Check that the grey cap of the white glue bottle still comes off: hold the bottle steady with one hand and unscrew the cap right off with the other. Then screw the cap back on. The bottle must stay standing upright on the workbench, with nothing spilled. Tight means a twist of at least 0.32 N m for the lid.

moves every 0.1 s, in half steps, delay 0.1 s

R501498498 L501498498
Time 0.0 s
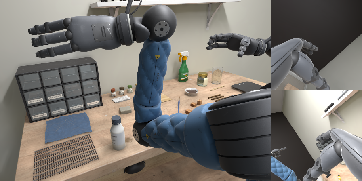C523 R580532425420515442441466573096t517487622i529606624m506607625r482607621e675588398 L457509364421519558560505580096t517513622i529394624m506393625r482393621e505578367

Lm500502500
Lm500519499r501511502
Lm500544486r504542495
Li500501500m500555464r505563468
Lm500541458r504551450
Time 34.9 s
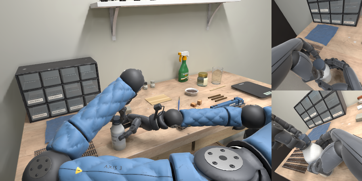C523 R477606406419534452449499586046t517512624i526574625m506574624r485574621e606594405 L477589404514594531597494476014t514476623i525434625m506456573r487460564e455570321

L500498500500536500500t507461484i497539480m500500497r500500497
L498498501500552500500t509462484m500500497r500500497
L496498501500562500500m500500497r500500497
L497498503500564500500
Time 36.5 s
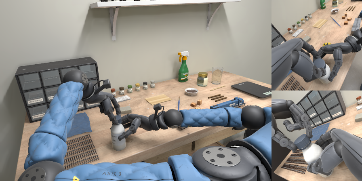C523 R477606406418534454450499587045t518511624i526573624m506573624r485573620e606595405 L476590406533594489484494401016t523477624i525435624m506455564r486458557e454571315

Lt498460483
hold
hold
L501496498498506501500
Rt499539490i499481495m500489497r500496499 L502496499500508500500
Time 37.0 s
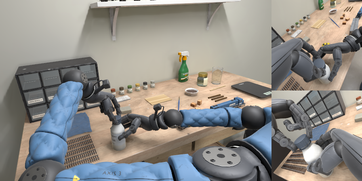C523 R477606406418534454451499587045t518511624i526573624m506573624r485573621e606595404 L476590406533594489483495402016t522477624i525435624m506455564r486458557e454571315

L504496499500512500500t497460483i497537481
L504496499500516500500
L502496499500516500500
L502496499498512501500
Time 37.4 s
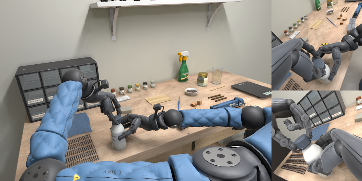C523 R477606406418534454451499587045t518511624i526573624m506573623r485572620e606595404 L476590406532594487477495403016t522477624i525435624m506455564r486458557e454571317

hold
Lt496460483
Rt497540490i499482496r499497500
hold
Lt496469489i498528488
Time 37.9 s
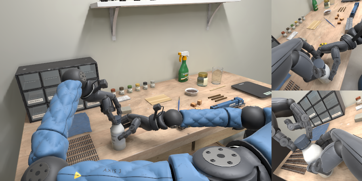C523 R477606406418534454451500587045t518511624i526573624m506573623r485572620e606595404 L476590406532594486474494404015t521477624i525435624m506455564r486458557e454571318

R505504496i499481495r500497500 L502496499500502500500t498489498i499510497
R505502496 L500496500500500500500t500501500i500499500
R505498495 L499496498500496500500t500501500
R505496495t498530494i500486497m500491498r500497500 L499496496500490500500t499501499i500498500
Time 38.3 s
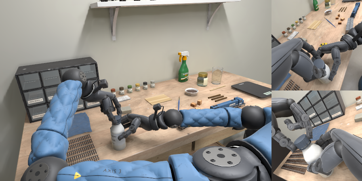C523 R477606406418534454451500587045t517511624i526573624m506574624r485573620e606595404 L476590406532594486475494403018t522479624i525434624m506455564r486458557e454571318

R505496496t500510499i500495499m500496499r500498500 L499492498500490500500t499501499i500498500
R505496496t502499500i500501500m500500499r500499500 L499486498501494502500t498504499i500495500m500500502r500501501
Rt502499500m500500499r500500499 L501470498501490502500t496508500i501488500m500501505r500501505
R503496497t501499500i500502500m500501500r500501499 L504454491500482500500t496512500i501485500m500500506r500502506
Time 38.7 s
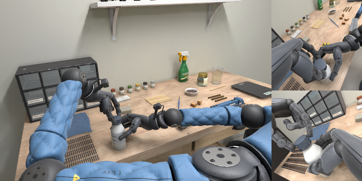C523 R477606406419535453450500586049t517509624i526574625m506575624r485574621e606594405 L475588406532594489483494402024t521483623i526429625m506455565r487458558e454570316

Rt500499500i500502500m500502500r500503500 L511440478500476500500t497512500i501485500m500500506r500501506
Rt500496500i501506500m500506500r499506500 L518436466500472500500i501491500m500500506r500501505
Rt500494499i501511500m500511500r499511501 L528438457500468500500t499503500
Rt500491500i501515500m500516501r499515500 L534446449500468500500m500500503
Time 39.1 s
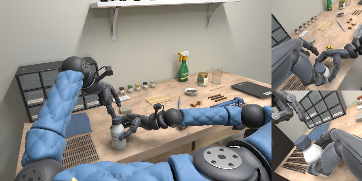C523 R477605406419534453449500586054t517507624i526577625m506578624r485577620e606594405 L477577402534594494499494400044t518495623i527413625m506456572r487460565e454568313

R506496500t500490500i501516500m500516501r499516500 L538454448500470500500
R511494503t500493500r499511500 L538462448500472500500
R524488510t500497500e518486520 L534470458500476500500
R536480517r500502500e529476531 L527478468500482500500
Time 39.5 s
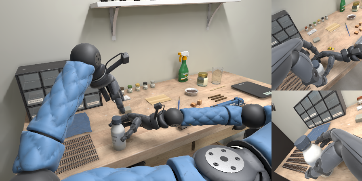C523 R478605406419534453450500586083t517496624i528596625m506596625r483595621e607594406 L484568391534594503522495403045t517495623i527412625m506456575r487460566e455566305

R546474525e539474537 L518486481498490499500
R553468527 L509492489
R555462527 L505496495500500500500
R553456527
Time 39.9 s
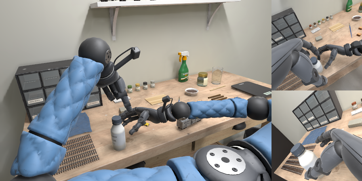C523 R488599412419534453450500586085t517496624i528597625m506597625r483597621e619588415 L488565387534594505531494405045t517495623i527412625m506456575r487460566e455565303

R551452526 L504496499500500500500
R546452523
R538456519 L502498499
R528462513e524476512
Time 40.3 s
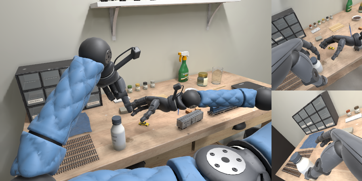C523 R498590418419534453450500586085t517496624i528597625m506597625r483597621e628581421 L488564387534594505531494405045t517495623i527412625m506456575r487460566e455565303

R519472507
R511484501
hold
hold
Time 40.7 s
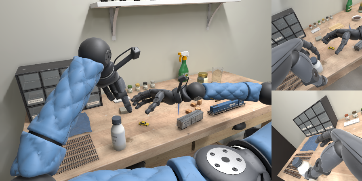C523 R501585420419534453450500586085t517496624i528597625m506597625r483597621e630579422 L488565387534594505531494405045t517495623i527412625m506456575r487460566e455565303

hold
hold
hold
hold
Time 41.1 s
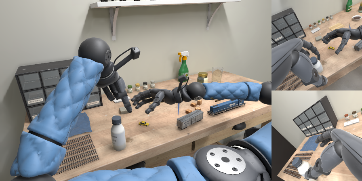C523 R501585420419534453450500586085t517496624i528597625m506597625r483597621e630579422 L488565387534594505531494405045t517495623i527412625m506456575r487460566e455565303

hold
hold
hold
hold
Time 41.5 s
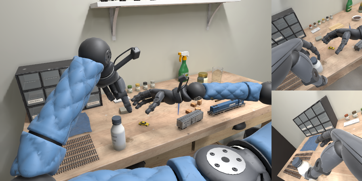C523 R501585420419534453449500586085t517496624i528597625m506597625r483597621e630579422 L488565387534594505531494405045t517495623i527412625m506456575r487460566e455565303

done
